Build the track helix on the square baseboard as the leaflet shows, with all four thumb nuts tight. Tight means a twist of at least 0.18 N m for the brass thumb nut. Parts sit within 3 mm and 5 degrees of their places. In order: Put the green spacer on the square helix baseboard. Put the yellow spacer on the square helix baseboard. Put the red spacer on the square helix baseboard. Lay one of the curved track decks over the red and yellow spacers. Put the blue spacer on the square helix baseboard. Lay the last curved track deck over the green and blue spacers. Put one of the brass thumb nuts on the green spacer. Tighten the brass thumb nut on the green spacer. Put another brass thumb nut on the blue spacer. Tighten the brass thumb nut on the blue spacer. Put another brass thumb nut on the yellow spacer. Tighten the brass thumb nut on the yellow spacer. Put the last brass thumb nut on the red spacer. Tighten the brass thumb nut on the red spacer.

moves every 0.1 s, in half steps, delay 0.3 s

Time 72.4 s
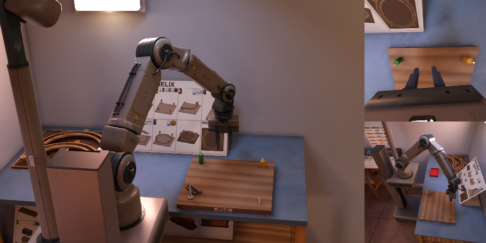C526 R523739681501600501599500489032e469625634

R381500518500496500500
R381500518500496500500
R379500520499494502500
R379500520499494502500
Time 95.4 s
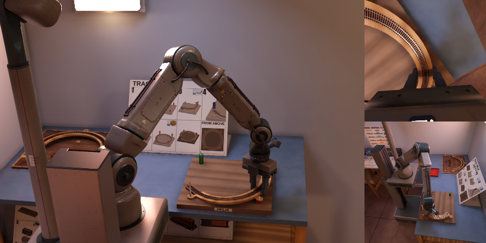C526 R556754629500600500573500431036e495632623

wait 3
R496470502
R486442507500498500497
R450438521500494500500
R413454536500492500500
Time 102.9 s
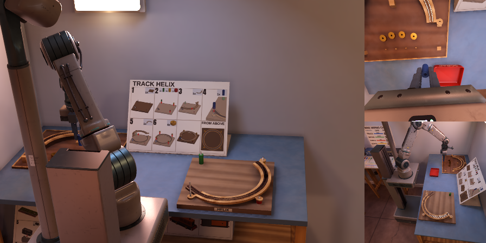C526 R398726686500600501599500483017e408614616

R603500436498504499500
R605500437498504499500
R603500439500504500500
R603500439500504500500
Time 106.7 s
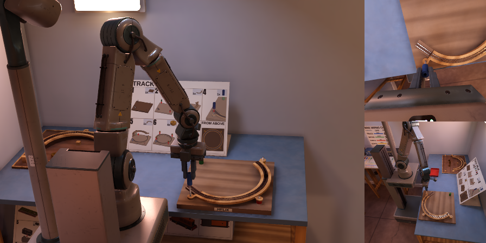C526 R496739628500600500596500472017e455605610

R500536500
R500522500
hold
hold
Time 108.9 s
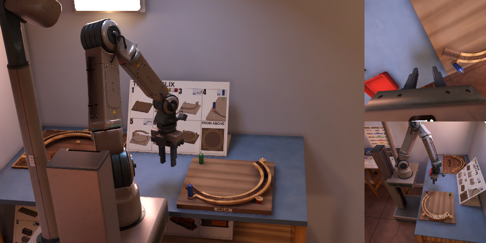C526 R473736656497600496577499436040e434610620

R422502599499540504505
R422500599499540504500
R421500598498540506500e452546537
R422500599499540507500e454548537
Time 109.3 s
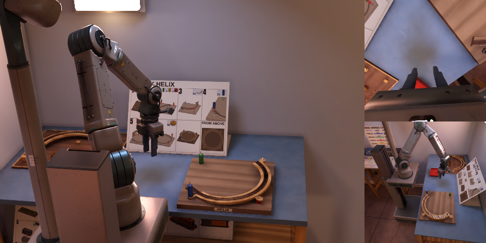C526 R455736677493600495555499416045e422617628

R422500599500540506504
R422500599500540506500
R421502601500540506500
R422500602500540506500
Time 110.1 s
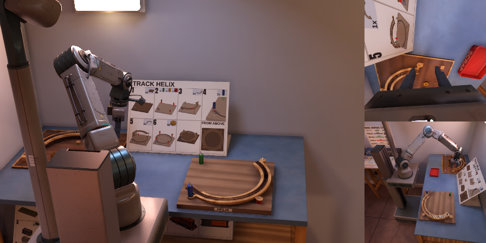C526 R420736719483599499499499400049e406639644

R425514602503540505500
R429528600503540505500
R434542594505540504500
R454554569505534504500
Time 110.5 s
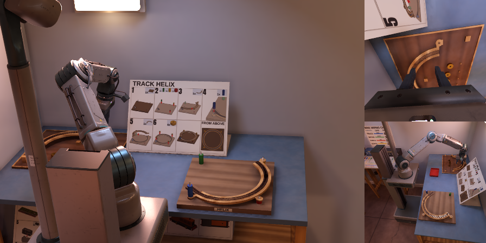C526 R403737740481598505470499405049e405656653

R475558542506526505500
R493536520505514504500
R501512508
R503500503502502501500
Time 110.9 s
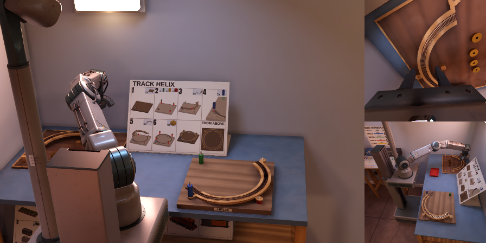C526 R391748754480597511448499415049e408676660

hold
hold
R502518501
R500536500500498500500
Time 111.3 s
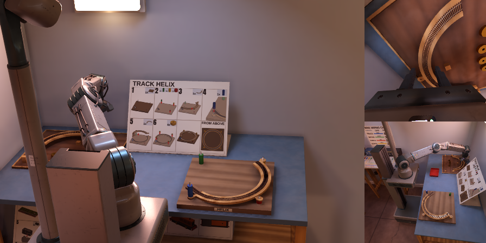C526 R391750755479597513446499416049e409677661

R501544498
R500538500
R503524500
R502508501
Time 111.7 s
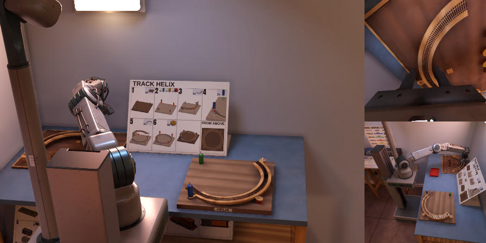C526 R391756755479597512446499416049e409680661

hold
R501500498500500500460
R501500498500500500460
R500500500500500500460
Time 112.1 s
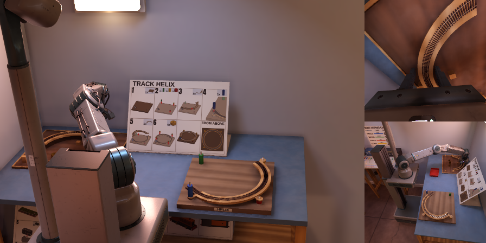C526 R391759755479597513446499416049e409682662

R500500500500500500490
R500500500500500500490
R500500500500500500490
hold
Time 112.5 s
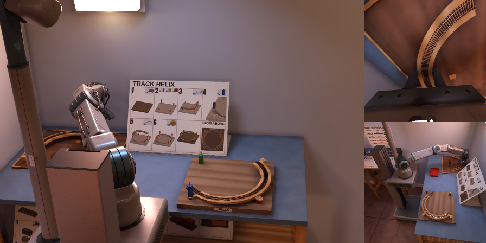C526 R391759755479597513446499416035e409682662

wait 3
R500468500e492484493
R503434497500496500500e491464492
R514406491500492500500
R531402482500488500500
R553408469500486500500
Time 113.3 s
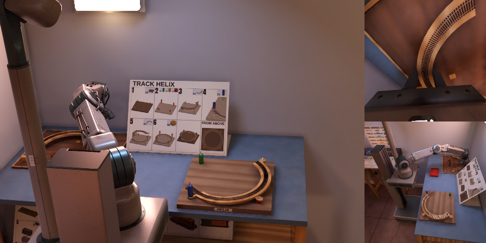C526 R391755755479597513447500415035e408679661

R571424458500484500500
R584446451498484499500
R594464446497486500500e517436478
R600480446497486500500
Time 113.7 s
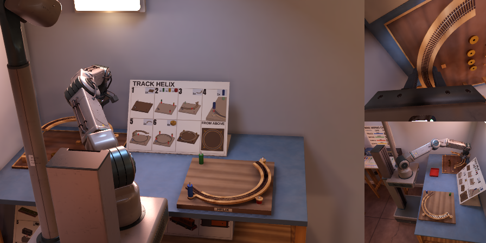C526 R400735750478597511455500411035e408660656

R601490445500486500500
R602496443500486500500
R602498443497484500500
R601500445497484500500e538472493
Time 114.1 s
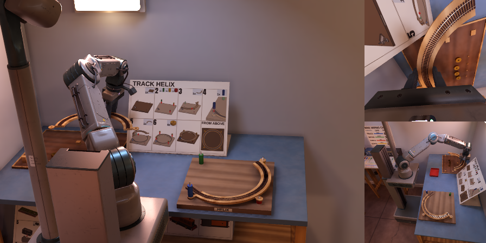C526 R420728740477597508465500406035e413647652

R601500445500486500500e536474495
R599498443500486500500
R602498443498486499500
R601500445498486499500
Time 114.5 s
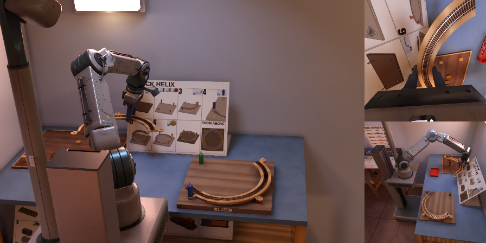C526 R442728728476597506476500403035e422640650

R598500445499486502500
R599498443499486502500e551492499
R601500445500486500500e550496501
R601502445500486500500e554498499
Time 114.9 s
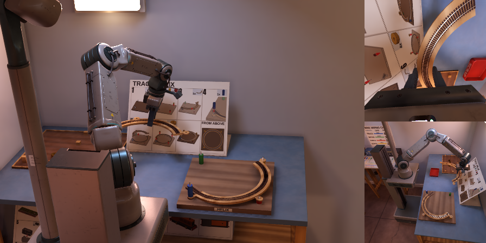C526 R464728716476597503486500401035e433635649

R601500445500486500500
R601500445500486500500
R601502445498484499500
R598510445498484499500
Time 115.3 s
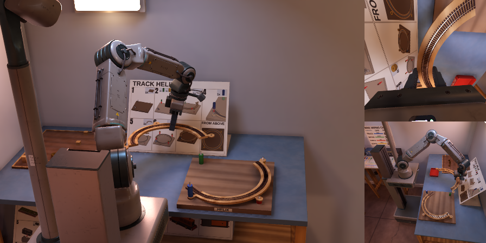C526 R485728705476597501497500400035e444635649

R598518445500486500500e563522504
R596532448500486500500
R586544453500486500500
R561558466500488500500
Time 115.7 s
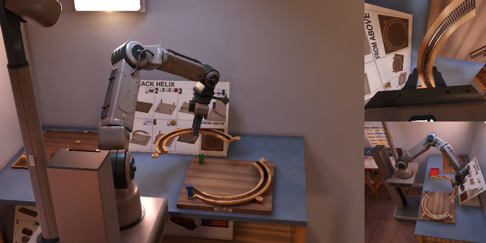C526 R507730693476597498509500400035e458637649

R534560479498490499500
R514538493
R504512498
hold
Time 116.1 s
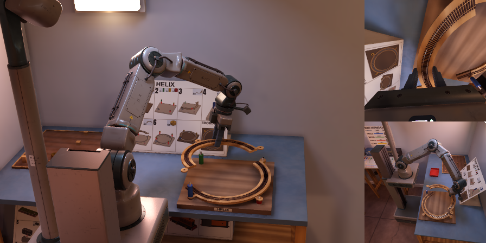C526 R523740685476597496518500402035e469645650

hold
R497508500
R496518499
R496522499
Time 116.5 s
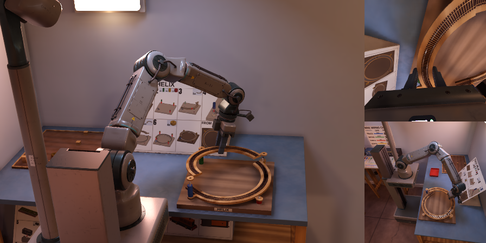C526 R524743684477597495520500402035e469646651

R498518499
R500510500
hold
hold
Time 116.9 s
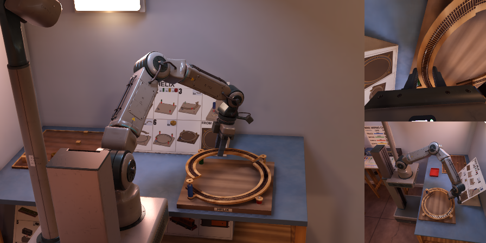C526 R524747684477597495520499402035e470647652

R500506500
R499512502
hold
hold
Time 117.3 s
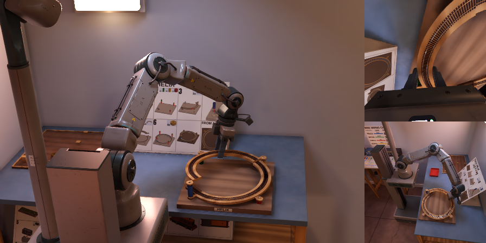C526 R524748684478597494520499402035e470648652

R499496502
R499490502
R500488500
hold
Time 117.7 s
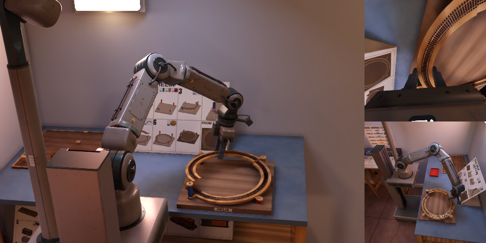C526 R524749684477597494520499402035e470648652

hold
hold
R498504499500500503500
R497508500
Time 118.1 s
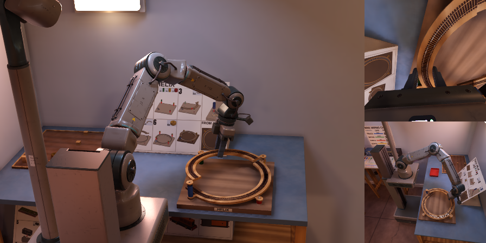C526 R524747684477597495520499402035e470647651

R499510502499500504500
R500510500
hold
hold
R500500500
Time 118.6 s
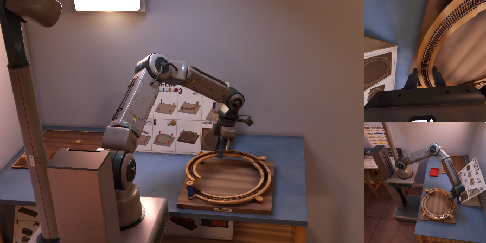C526 R524749684474597494520500402035e471649652

hold
R500500500500500500515
hold
hold
hold
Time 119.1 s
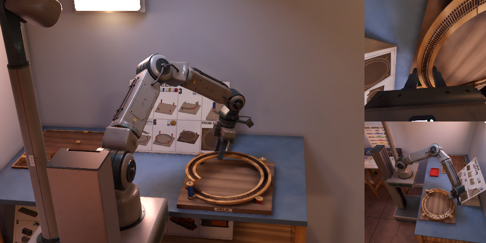C526 R524749684474597494520500402035e471649652

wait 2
R494470500500496500500e486486498
R482444503500488500500
R441446513503470497500
R401468520502452494497
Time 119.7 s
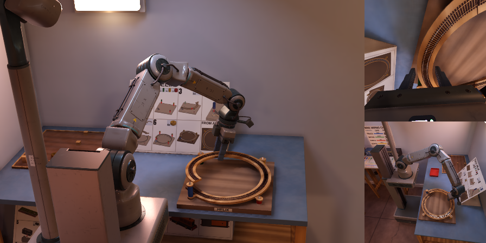C526 R523749684474596494520500402050e470648652

R378484524502442494500
R377492526502442494500e410464491
R380498526504442495500e413470488
R377500526504442495497e418472485
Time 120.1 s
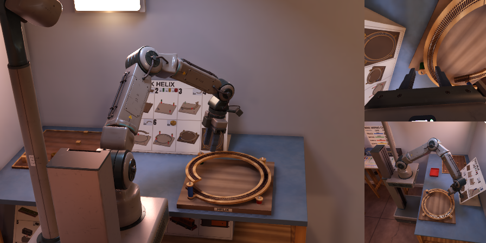C526 R508740687479597490545500411047e456637649

R376498527505442497500e425474480
R379500527505442497500e430478479
R379500527505442497500e435482481
R377500529507442498496e439484479
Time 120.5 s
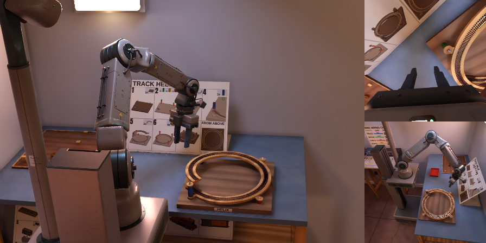C526 R482739692488598486578500438044e438631646

R377500529507442498500e443490480
R377500529507442498500e446494483
R376500530507442501500e449498485
R377500529507442501500
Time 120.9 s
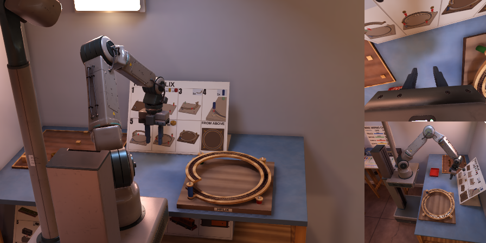C526 R456739698497599488597501477040e425628641

R377502529507442501500
R376502530507442501500
R376506530506442502500
R377512529506442502500
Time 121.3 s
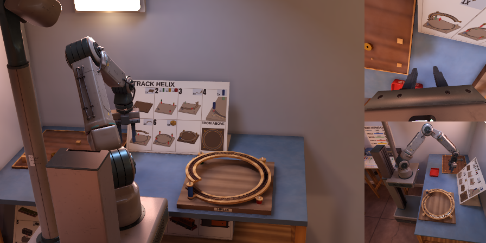C526 R429739704501600493598500520040e415628638

R380526528505442504500e458536511
R389540528505442504500
R418556519505450504500
R451560511505462504500
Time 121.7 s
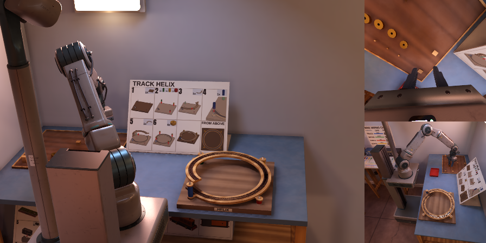C526 R402741709502600498580500560040e406634639

R480538504502480504500
hold
R502500501
hold
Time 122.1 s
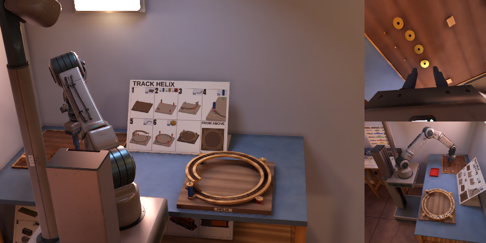C526 R386752713500600500556500583040e402642644

R503502500
R503512500
R503524500
R500530500
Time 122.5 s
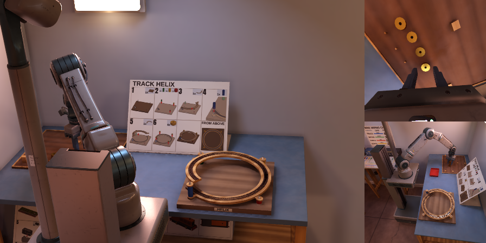C526 R386753713499600500555500583040e403642644

R500528500
R501516498
R501506498
hold
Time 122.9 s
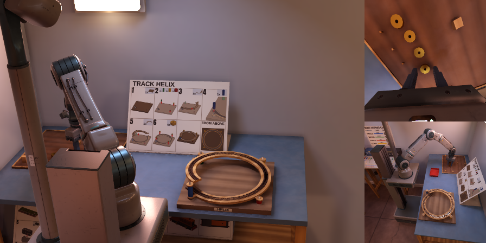C526 R386758713499600500556500583040e402645646

R500500500500498500460
R500500500
hold
hold
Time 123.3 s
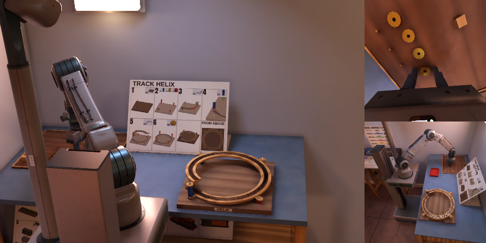C526 R387759713499600500556500583040e402645646

hold
hold
R503468500500494500500
R510434498500488500500
R535410490500478500500
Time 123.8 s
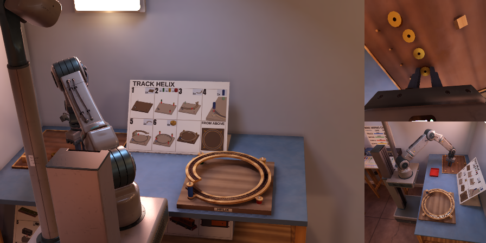C526 R386759713499600500555500584023e402645646

R563408483500472500500e543430466
R589422479500468500500
R607446474500468500500
R617468472498468499500
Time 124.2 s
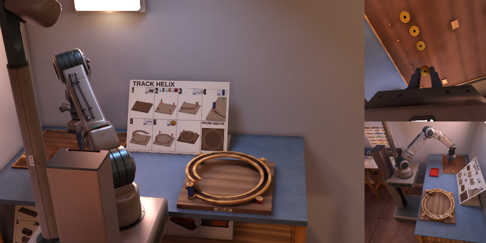C526 R393743711499600501542500591023e409633640

R621482470498468499500
R621492470500468500500
R621496470499468502500e566478488
R623498471500468500500
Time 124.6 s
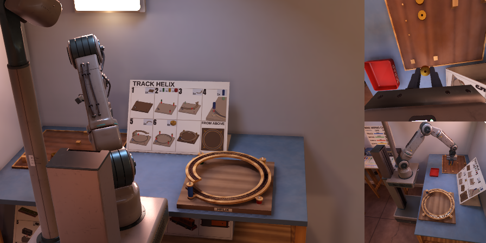C526 R418735706500600501519499598023e424623636

R623500471500468500500
R624500470500468500500
R624500470500470500500
R621500470500470500500
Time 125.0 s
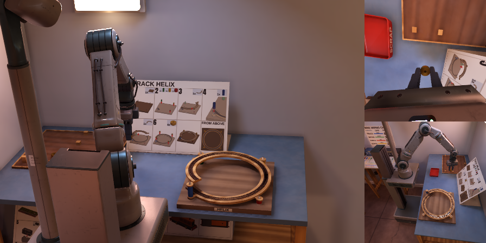C526 R444734700499600501495499600023e438618633

R621500470498468499500e562500490
R623500471500468500500e560504489
R623502471500468500500e564506490
R621506470500468500500e567510490
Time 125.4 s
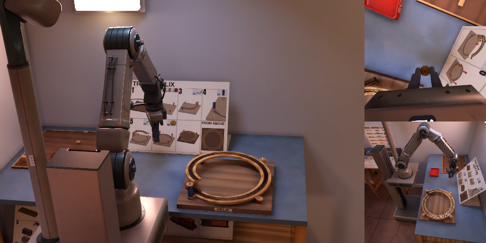C526 R471734694499600500472500596023e453617631

R618508470500468500500e566514491
R599516477500472500500
R574520482501480498500
R539514492501490498500
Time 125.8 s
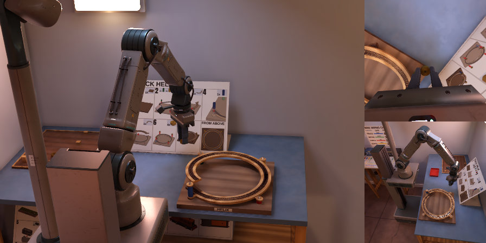C526 R497735688499600500450500587023e467620629

R513504498500496500500
hold
hold
R500514500
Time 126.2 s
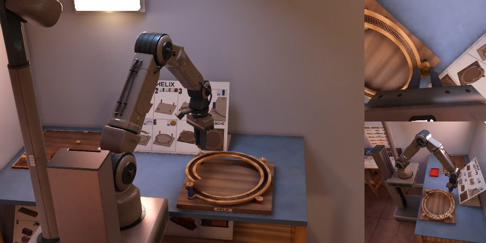C526 R507738686499600500442500581023e474622629

R500528500
R500532500
R500524500
R500512500
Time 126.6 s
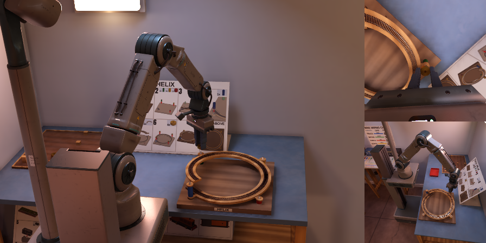C526 R507741686499600500442500581023e475624630

hold
hold
R500504500500546500500
R500504500500592500500
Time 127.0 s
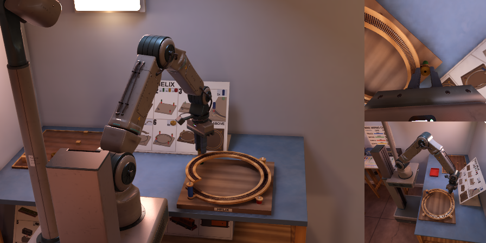C526 R507744686499600500442500581023e475625631

R499504502500612500500e462504523
R499504502498614499500
R499504502498616499500
R499504502500616500500
